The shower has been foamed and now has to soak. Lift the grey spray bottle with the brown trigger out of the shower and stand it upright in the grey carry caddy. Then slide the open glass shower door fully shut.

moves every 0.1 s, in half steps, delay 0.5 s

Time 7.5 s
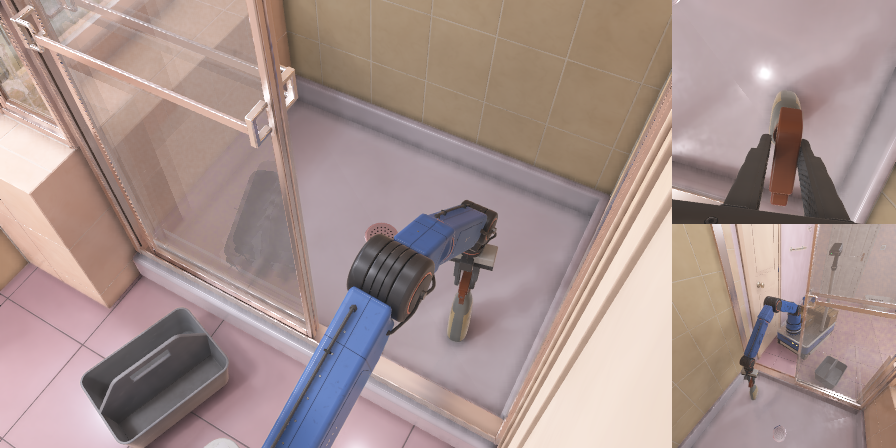C555 R571895473503600498594497467024

R498460499500500500500
R490426493
R478404486
R457392474501502498500
R441400461
R427410449500504500500
R419422443500504500500
R414432440500506500500
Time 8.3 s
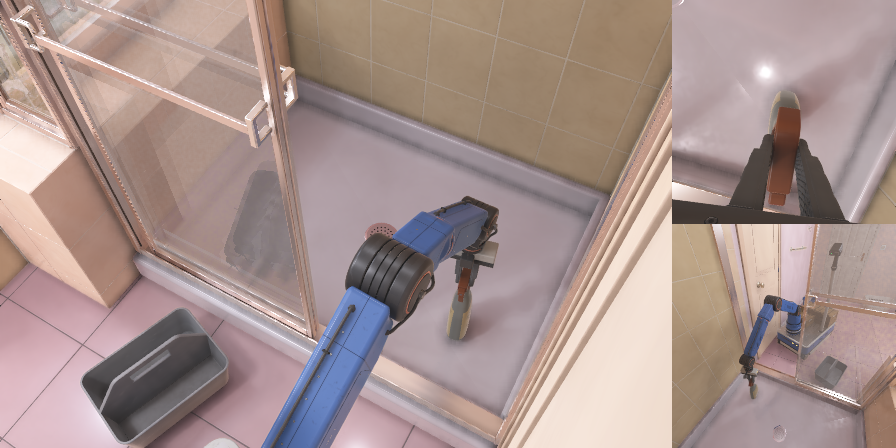C555 R571890473503600498594497467024

R411440437500506500500
R411446432499506502500
R410450429500506500500
R409456427500506500500
R410462425499508502500
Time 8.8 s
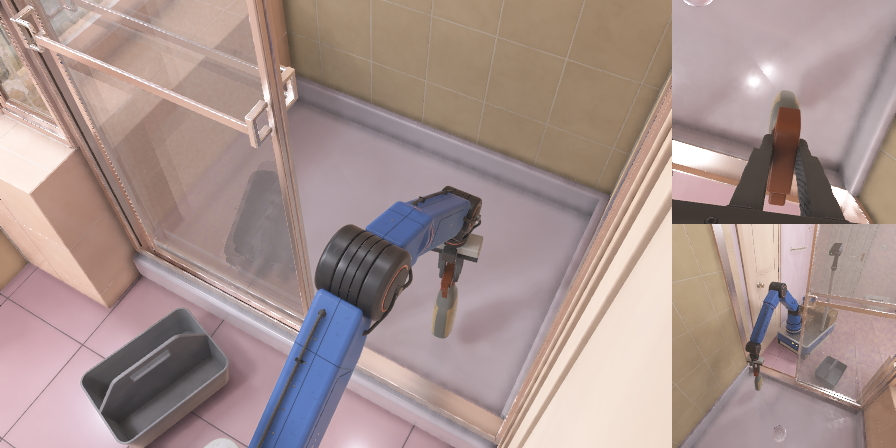C555 R553867462503600499593496464024

R409468424499508502500
R408474426500508500500
R404476429500508500500
R399480435497508501500
R394482444499508502500
